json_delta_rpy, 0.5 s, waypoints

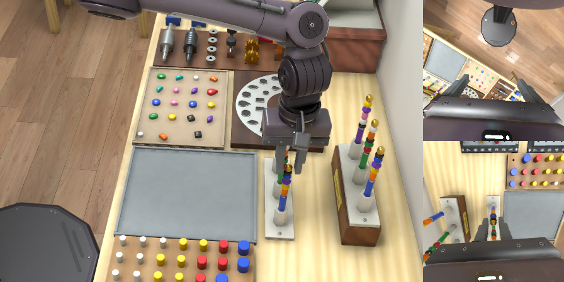R 534 -579 167, -1 0 -100, -91 41 1, 22. L 304 -52 413, 0 0 -100, 0 100 0, 110. Base. Camera 85 -1170 922, 32 65 -69, 90 -43 2

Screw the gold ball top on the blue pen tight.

{"right": {"position": {"x": 0.5, "y": 1.3, "z": 0.6}, "rotation": {"roll": 0.2, "pitch": -0.1, "yaw": 62.2}}, "left": {"position": {"x": -0.7, "y": -0.2, "z": 0.0}}, "base": {"forward": 0.2, "left": 0.1, "turn_left": 0.0}}
